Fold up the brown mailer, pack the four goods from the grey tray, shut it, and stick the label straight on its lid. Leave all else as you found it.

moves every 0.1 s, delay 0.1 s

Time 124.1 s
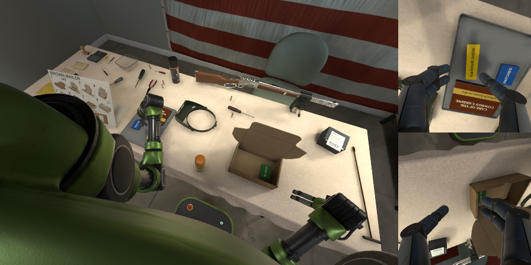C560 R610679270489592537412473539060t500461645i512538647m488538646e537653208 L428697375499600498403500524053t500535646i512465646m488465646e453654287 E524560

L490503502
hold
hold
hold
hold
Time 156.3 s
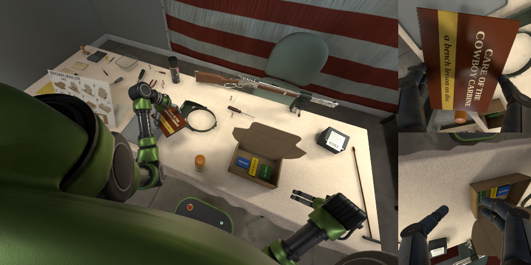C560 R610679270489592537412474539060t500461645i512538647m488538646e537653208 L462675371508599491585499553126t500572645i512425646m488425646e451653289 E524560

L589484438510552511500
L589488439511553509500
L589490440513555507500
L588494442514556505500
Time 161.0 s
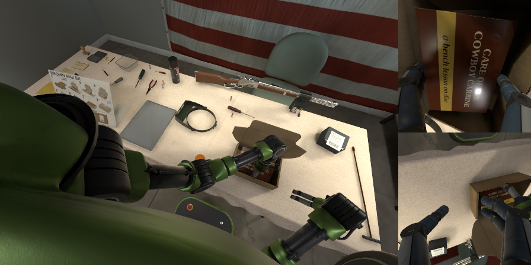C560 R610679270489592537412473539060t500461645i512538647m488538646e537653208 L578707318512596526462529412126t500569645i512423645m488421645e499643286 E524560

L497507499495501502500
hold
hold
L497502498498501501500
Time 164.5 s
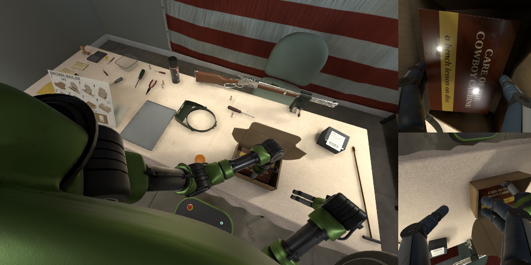C560 R610679270489592537412473539060t500461645i512538647m488538646e536653208 L578708317515593532463536414126t500574644i512425646m488424646e495645283 E524560

Lt500502500i500496497m500496497
Li500496497m500496497
Lt500501500i500496497m500496497
Li500495498m500495498
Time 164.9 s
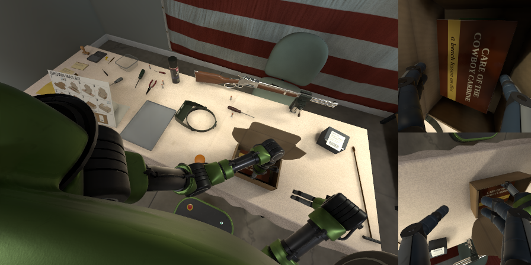C560 R610679270489592537412473539060t500461645i512538647m488538646e536653208 L577708317515594532463535414126t500576644i512423644m488423644e495645283 E524560

Li500495498m500494498
Li500495498
Li500495498
Li500495498m500494497
Lt500502499i500494498
hold
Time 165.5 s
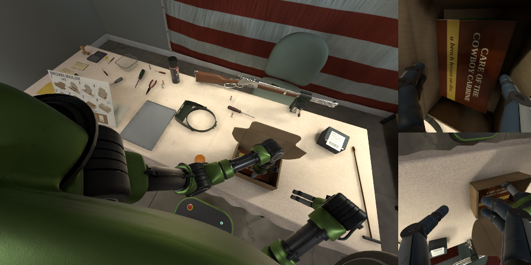C560 R610679270489592537412473539060t500461645i512538647m488538646e536653208 L577708317514594532463535414126t500575645i512422644m488421644e495645283 E524560

Li500494497m500494496
hold
Lt500499500i500498499m500495498
L499498499t500490500i500510502m500507503
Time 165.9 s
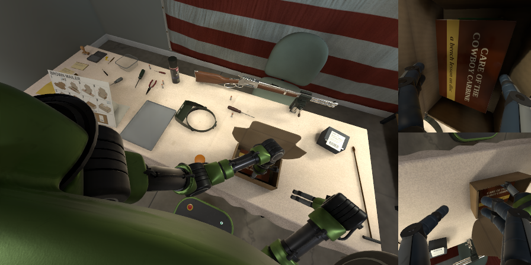C560 R610679270489592537412473539060t500461645i512538647m488538646e536653208 L578708317514594532463535414126t500575645i512421644m488420643e495645283 E524560

L498497497t500487501i500512503m500509504
L497490496t500488500m500511503
L497480497499500500500t500503500i500511501m500510502
L498467500500499498500t500506500i500513500m500514501
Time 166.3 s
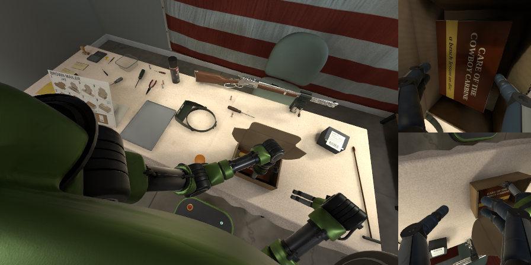C560 R610679270489592537412473539060t500461645i512538647m488538646e536653208 L577706316515594532463535414116t500564645i512432646m488429646e495646283 E524560

L498458502501499496500i500512500m500513500
L497456501505498493500i500512500m500512500
L496459498508497489500i500512500m500511500
L495468494509497489500i500512500m500512500
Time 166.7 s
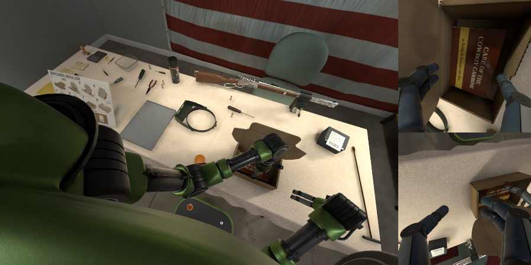C560 R610679270489592537412473539060t500461645i512538647m488538646e536653208 L577693317519592535467540415108t500571646i512447647m488444647e493647282 E524560

L494479492507498492500i500512500m500512500
L495489493i500505500m500512500
L497495496502500499500i500505500m500505500
Li500504500m500505500
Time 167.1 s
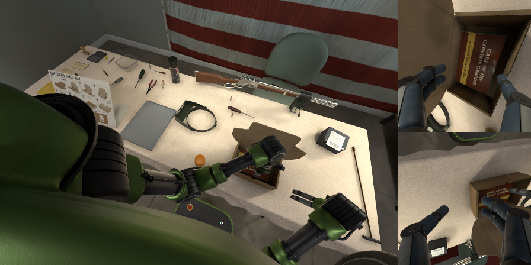C560 R610679270489592537412473539060t500461645i512538647m488538646e536653208 L576686315527587542472549417095t500571646i512458647m488458647e487650279 E524560

Lt500492502i500506500m500504500
Lt500480504i500513499m500513499
Lt500493500i500501500m500501500
Lt500494498
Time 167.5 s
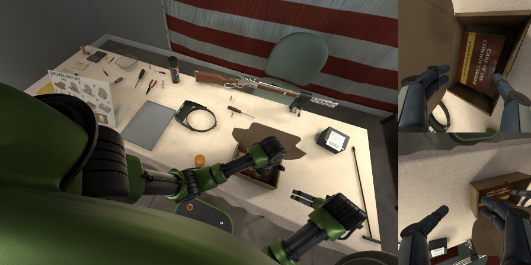C560 R610679270489592537412473539060t500461645i512538647m488538646e536653208 L576685315526587542472549417076t500559648i512467646m488466646e487650278 E524560

Lt500497497
Lt500493498i500497500m500498500
Lt500490499
Lt500488500
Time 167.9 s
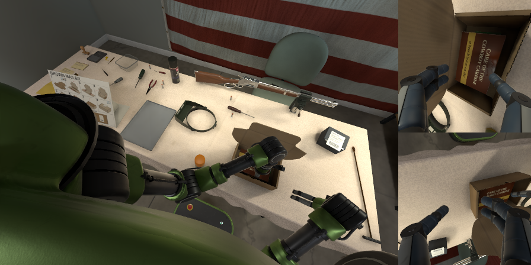C560 R610679270489592537412473539060t500461645i512538647m488538646e536653208 L576685315526587542472549417074t500553645i512463647m488462647e487650278 E524560

Lt500487500
Li500507499m500507499
Lt500499500i500499500m500499500
Lt500498500m500499500 B499499500
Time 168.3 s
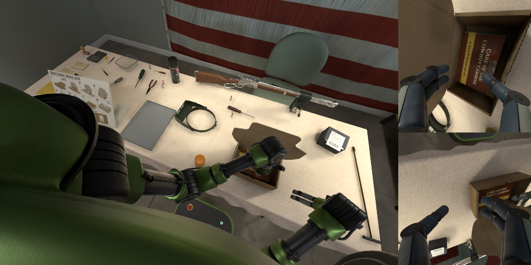C560 R610679270489592537412473539060t500461645i512538647m488538646e536653208 L576685315526587542472549417058t500540645i512465646m488465646e487650278 E524560

B496491500
B489479500
Lm500499500 B483466501
B478457501
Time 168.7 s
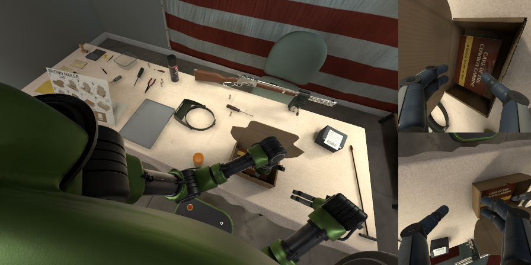C560 R611678269489592537412474539060t500461645i512538647m488538646e537653207 L576685313527587542472549417060t500539645i512462646m488463646e487650277 E524560

B474450500
B472446500
B473447500
B475452501
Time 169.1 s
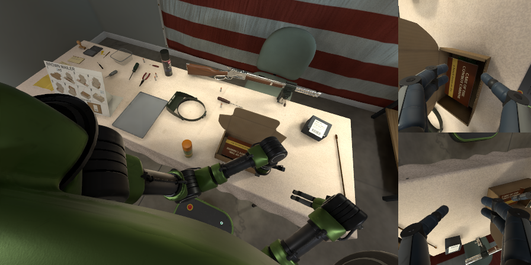C560 R610679270489592537412473539060t500461645i512538647m488538646e534653211 L576685315526587542472549417060t500539645i512462646m488462646e484650281 E524560

B479459501
B485469500
B491482500
hold
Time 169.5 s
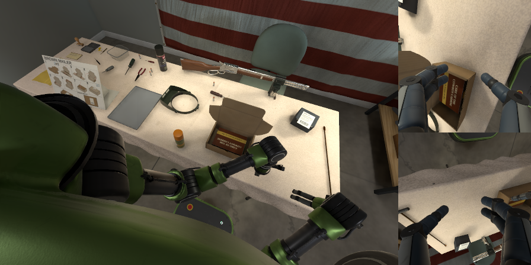C559 R609679271488592538412473539060t500461645i512538647m488538646e534653210 L575685316526587543472549418060t500539645i512462646m488462646e485650281 E524560

hold
hold
hold
hold
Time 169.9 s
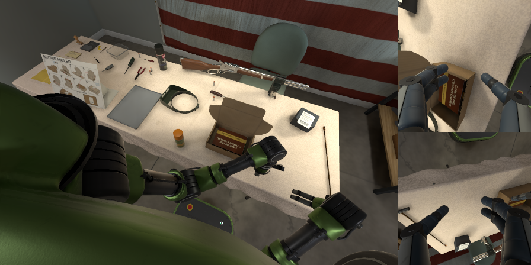C560 R610678270489592537412474539060t500461645i512538647m488538646e537653207 L576685314527587542472549417060t500539645i512462646m488462646e487650277 E524560

hold
hold
hold
hold
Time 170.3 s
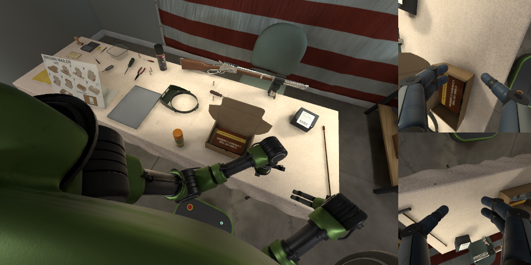C560 R610679270488592537412473539060t500461645i512538647m488538646e536653208 L576685315526587542472549417060t500539645i512462646m488462646e486650279 E524560

R498496525508504508500 L490502510497494494500
R497493548517507517500 L482504519495487488500
R497490566521509524500 L475506526493482484500
R496489569520509526500 L473506528492481484500
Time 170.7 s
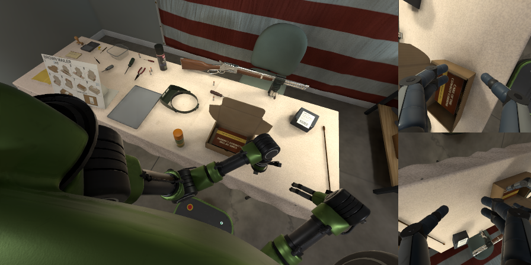C560 R609678280481585548418459540060t500461645i512538647m488538646e540654211 L572686319530586542483548414060t500539645i512462646m488462646e483651279 E524560

R496487570517509529500 L471505528492480483500
R495486570515508531500 L470504528492478483500
R495484572512507534500 L469504528492477482500
R494483572509506535500 L469504528492476482500
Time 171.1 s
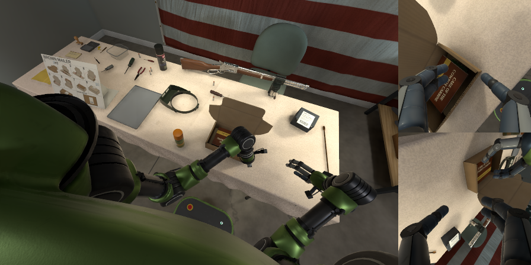C560 R608673305461564566442427536060t500461645i512538647m488538646e555656222 L563688328536584541514539409060t500539645i512462646m488462646e471654277 E524560

R494482571505506536500 L468504528492475482500
R493482570502506537500 L468503528492475483500
R493481567498506537500 L468502526492475483500
R493481564495506535500 L469502525493475484500
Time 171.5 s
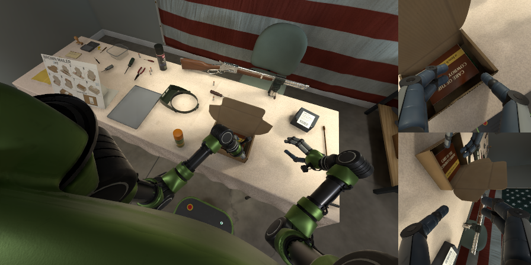C560 R605667330444539573480408534060t500461645i512538647m488538646e571654236 L553689338541580544547523415060t500539645i512462646m488462646e460656272 E524560

R493481559492506533500 L471502523494476484500
R493483553491505530500 L474501520495478486500
R494486540491504523500 L479500515496483489500
R496490526493503515500 L485500510497489493500
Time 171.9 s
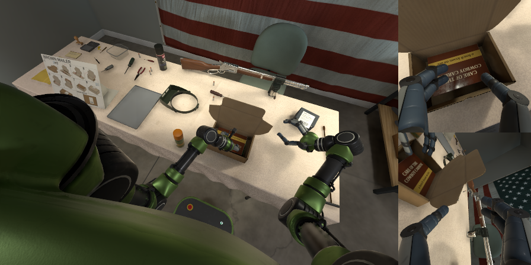C560 R603661350436522574518411542060t500461645i512538647m488538646e583647251 L543690346542576549572505431060t500539645i512462646m488462646e453656265 E524560

R497494512 L492500505499494496500
R498497504498501503500
hold
hold
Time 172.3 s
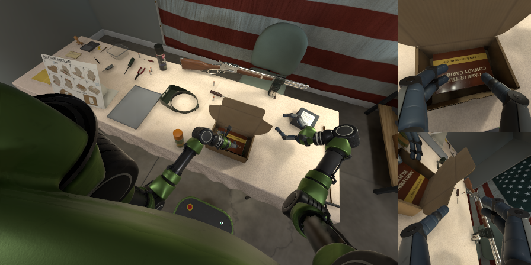C560 R602659354436520574528416546060t500461645i512538647m488538646e586644257 L541690348542575551577501436060t500539645i512462646m488462646e451656263 E524560

hold
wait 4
R481500510498498502500 L501510504
R463501520496495505500 L502521509500500499500
R451501526495493506500 L503528513
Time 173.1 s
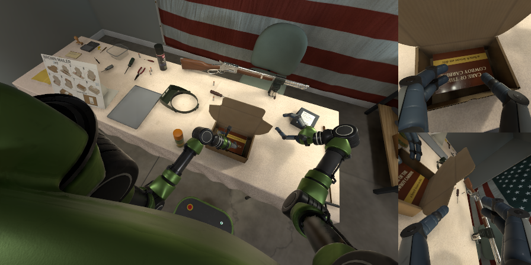C560 R601659355436520574528416547060t500461645i512538647m488538646e586643257 L541691349542575551577501436060t500539645i512462646m488462646e451656263 E524560

R451501525495493505500 L502529513501499498500
R455500522496492503500 L503529512
R459498519498492501500 L503529509
R464498514503492499500 L503527507500500500500
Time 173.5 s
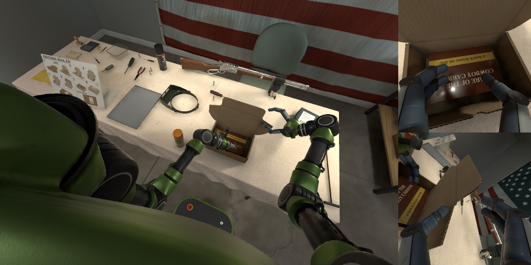C560 R585660364428520567529421554060t500461645i512538647m488538646e583641263 L542701353543574552577500436060t500539645i512462646m488462646e454656265 E524560

R470498510509492498500 L503524506499500500500
R480499503517493496500 L502520504
R488499496524493495500 L501514502
R497501488532494492500 L500511499
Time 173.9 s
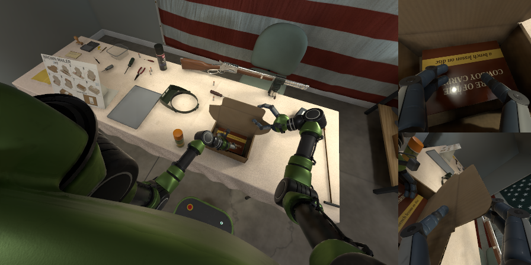C560 R574659368423516561522416549060t500461645i512538647m488538646e580641267 L543709356543574552577500437060t500539645i512462646m488463645e456656269 E524560

R502503484536494490500 L500508498499501499500m500498502
R502505485538493487500 L499507498m500498503
R498507487537493484500 L499506498
R497510489535493482500 L499506498498500499500m500497503
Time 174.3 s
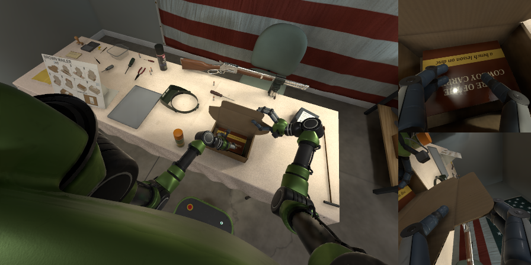C560 R574659364419500558509401514060t500461645i512539647m488538646e577645260 L544709357542573553577502436060t500539645i512462646m488463645e456656270 E524560

R497513489532493482500t500498500 Lm500497503
R498518490527493483500i500496499 L500507499m500496503
R499523491522494485500t500494500 Lm500496503
R500528493515495488500i500493499
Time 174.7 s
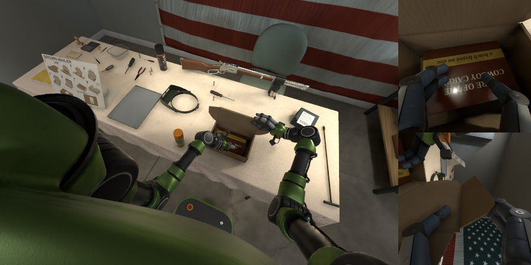C560 R572663361413497550490404476058t500465645i512542647m488538646e575648255 L544709357542573553577502437059t500539645i512462646m488464646e456656270 E524560

R501532496509497491500t500494500 Lm500495503
R502532499i500491499
R503530501499500498500t500499500i500496499 Lm500494502
R503524504496501501500t500506500i500496500m500496500
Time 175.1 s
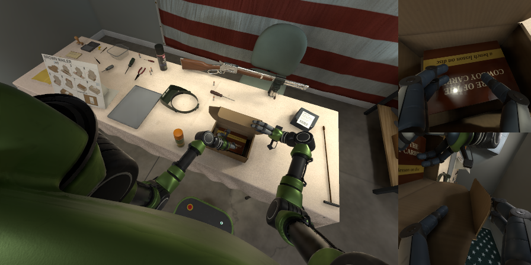C560 R572672359411501546480409463063t500460645i512543647m488538646e574649253 L544709357542573553578502437059t500539645i512462646m488464647e456656270 E524560

R504517505494502503500t500511499i500493500m500491500
R502508504496502502500t500516497i500488499m500483498 Lm500494501
R500499501497500500500m500481498 Lm500493501
R496484497500498499500t500506499
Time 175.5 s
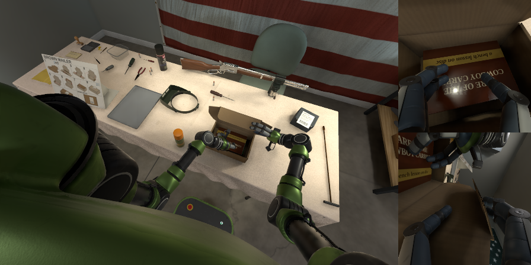C560 R572678360412501548481407467054t500470644i512538647m488544647e575649255 L544709357542574553578502437060t500539645i512462646m488463647e456656270 E524560

R494471495t500487503i500503501m500497500 Lm500493502
R498463496497502506500t500485503i500506501m500501500
R505461497491507513500i500506501m500505501 L498506499497502498500
R516466498484514521500i500503500m500503500 L493498501497503497500m500493502
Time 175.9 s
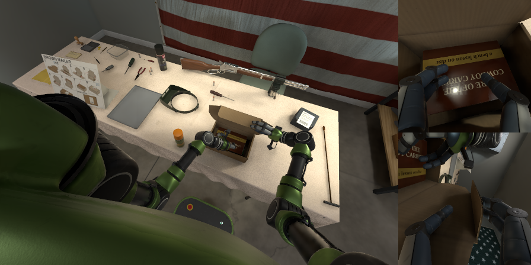C560 R571670358412501547481407468052t500466645i512537647m488535647e573649253 L544709357542574553578502437060t500539645i512462646m488463646e456656269 E524560

R524472497478519527500 L487489504498504496500
R528480492475522531500i500500499 L480478508500505495500
R528487484474522533500i500499500 L476468511502505495500m500498500
R525495479474522534500 L472465513503505495500m500504499
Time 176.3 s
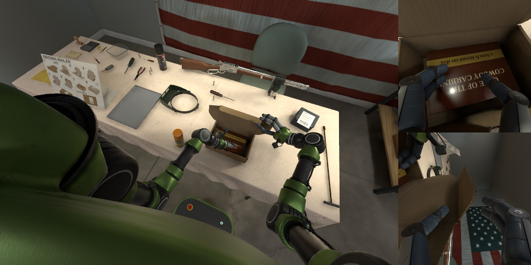C560 R578660357424491565505400492060t500461646i512539647m488538647e573651247 L540706357546573550575498434063t500539645i512462646m488457648e455656268 E524560

R523500479473522534500 L470466515503505495500
R520506484470521533500 L468469520503504496500m500504499
R517510490468519532500 L468472525503504496500
R513514495467518531500 L468476528503504497500
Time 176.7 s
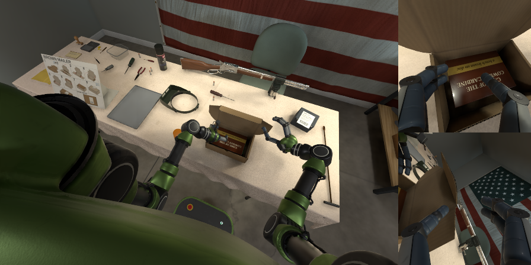C560 R588659351449490586545412516059t500461646i512538647m488538647e570653240 L530694363553568550571496429061t500539645i512462646m488460647e455656268 E524560

R510516498467518530500 L468478529503504497500
R507518499466518528500 L469480529503504497500
R505519500466517526500 L470481530504505497500
R503518501467516524500 L474482529504506498500
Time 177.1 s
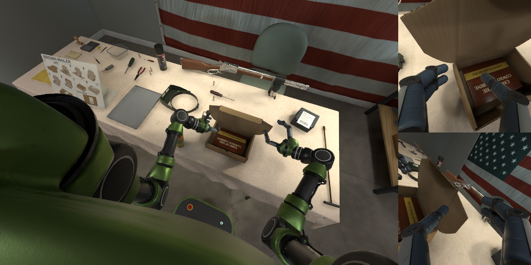C560 R592665350469512594577445532059t500461646i512538647m488538647e568654237 L520686372559564549567496426061t500539645i512462646m488461647e456656274 E524560

R502518502468516522500 L479483529504508498500
R501518503469516520500 L486484527504509499500
R500517502472515517500 L491485524504510499500
R500513501478512513500 L497488518503509500500
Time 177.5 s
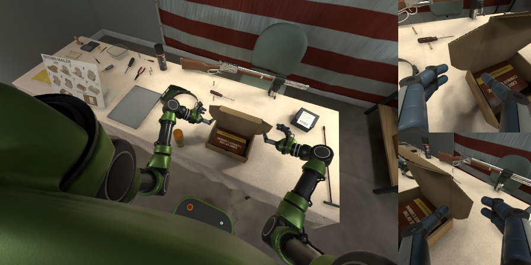C560 R594672351480541589594481530059t500461646i512538647m488538647e569654239 L512680383565560547560498420061t500539645i512462646m488461647e456654285 E524560

R499508500485508508500 L501492512502507500500
R499504500492504504500 L502495506
hold
hold
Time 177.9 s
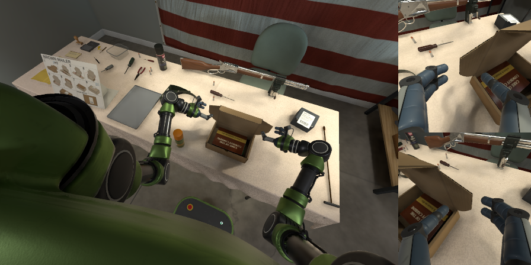C560 R593676351484557580598499521059t500461646i512538647m488538647e569653240 L512677388569559542552500415061t500539645i512462646m488461647e457652293 E524560

hold
R495498513499495499500 L514498505501506501500
R490497525498491498500 L527497510501511503500
R486496529498491497500 L533497510501512503500
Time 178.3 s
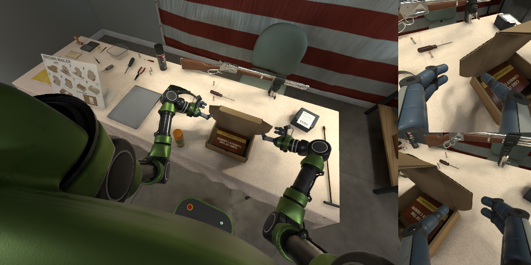C560 R593676352483558580598499522059t500461646i512538647m488538647e570653242 L513677388569559541551500414061t500539645i512462646m488461647e457652295 E524560

R484498523498494498500 L529498505500509503500
R483498513498500499500 L521499496500502502500
R484498504498506499500 L514498491500495501500
R486498499499515500500 L508498489499486500500
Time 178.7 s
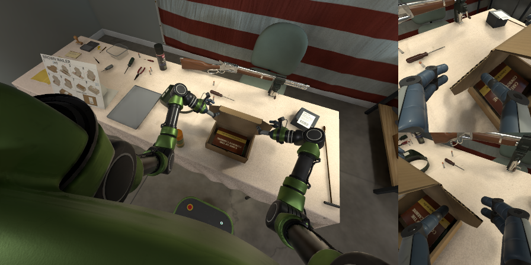C560 R588676360478561576596497530059t500461646i512538647m488538647e572650249 L523676390571561534541502409061t500539645i512462646m488461647e460649302 E524560

R490499497499523501500 L504498490498478499500
R493499495500529502500 L502499491498471498500
R495500494500533502500 L499501491498467498500
R494501491501533502500 L499501490499467499500
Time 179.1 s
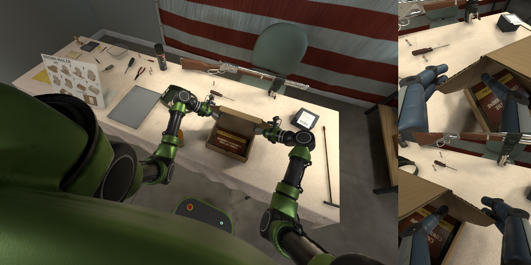C560 R585676361496562578600498507060t500461646i512538647m488538647e566653242 L525676388562562548560501420061t500539645i512462646m488461647e460653292 E524560

R492501491501532501500 L498501488500468499500
R489500493502528501500 L501500487501472499500
R486499496502523500500m500498500 L505499487501476498500
R483498500503517500500 L511498487502483499500m500502499
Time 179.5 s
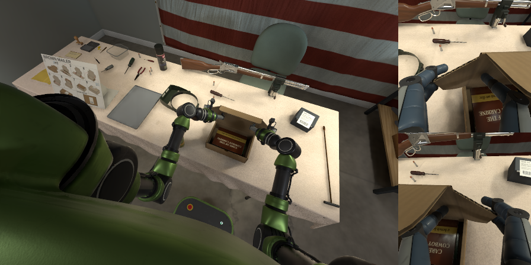C560 R583676359524562574595500470060t500461646i512538647m488540647e559656231 L525677385541562567585499448061t500539645i512462646m488461647e458656277 E524560

R479498503502512500500m500497500 L516498487502488499500
R476499506502507499500m500495500 L521499486
R474500508m500493500 L523499486501497500500i500501500m500506500
R477501509m500493500 L522500488
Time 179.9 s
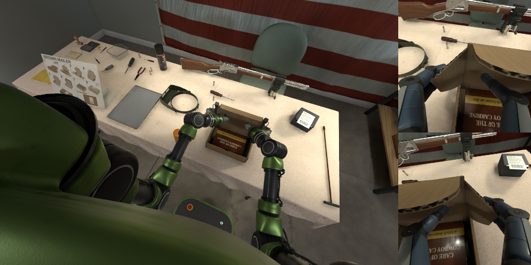C560 R577676359536561571589501454062t500461646i512538647m488542646e557656228 L529676381530561574593499463062t500539645i512461646m488459646e457656271 E524560

R481500509500501500500m500492500 L519500491m500507500
R486500504499500501500m500491500 L512500492499500500500m500508500
R492500497497500501500m500492500 L504500492497500501500m500508500
R500500486495500502500i500496500m500493500 L490500491495500501500i500503500m500507500
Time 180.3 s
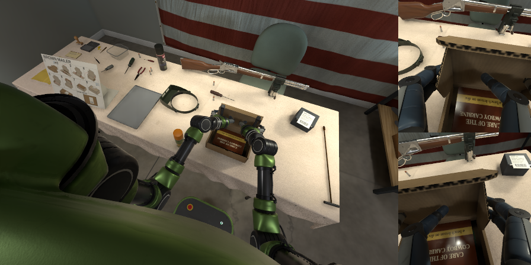C560 R571676362538560570588500452062t500461646i512540647m488540647e556656230 L535676378528560575594500465062t500539645i512460647m488459646e457656271 E524560

R509500475494500504500 L476500490492501502500m500507500
R518499464492501507500i500496499m500495499 L462500490490500501500
R523498457491503509500i500499500 L453498490487498500500
R529496454491506513500i500501500m500498499 L447496491484494498500i500499500m500503499
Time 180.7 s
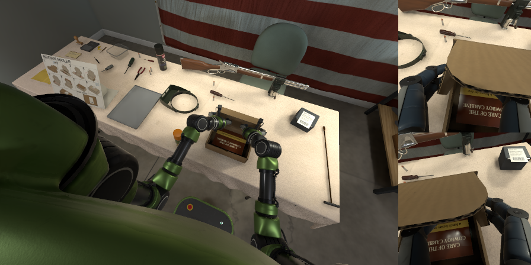C560 R573676355535566566588501452057t500461646i512537647m488535647e556656225 L528677375527567569594498465058t500539645i512462647m488464647e455656268 E524560

R532495453491509517500m500500499 L444494493481491496500i500499500m500501499
R536493458491512520500m500504500 L445493499480489494500m500497500
R539493466492515521500m500505501 L449494507479487493500m500495500
R541495482493516522500 L459496519479485491500
